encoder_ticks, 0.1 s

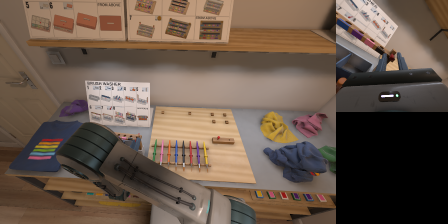R joints -74 56 -2 125 -102 88 136, 398 331 174, 100 -10 1, -7 -70 71, 28. Torso joints 609. Base. Camera 4 154 802, 69 3 -72, 5 -100 0
1204,2680,2020,3467,891,3054,3590,28,609,0,0,2048

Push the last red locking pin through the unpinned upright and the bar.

1203,2680,2021,3467,892,3055,3590,28,609,0,0,2048
